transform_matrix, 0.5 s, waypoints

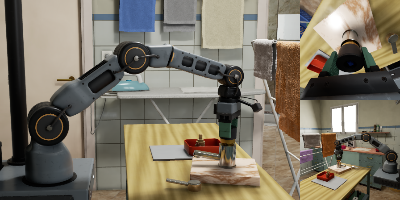R 629 139 151, 0 0 -100, -53 -85 0, 55. Base. Camera 272 -1264 493, 7 98 -16, 100 -7 0
matrix: 0.846 -0.533 0.001 0.629 -0.533 -0.846 0.004 0.139 -0.001 -0.004 -1.000 0.151; gripper: 0.055
base: 0.000 0.000 0.000

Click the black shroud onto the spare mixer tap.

matrix: 0.847 -0.531 0.000 0.629 -0.531 -0.847 0.004 0.138 -0.002 -0.003 -1.000 0.122; gripper: 0.045
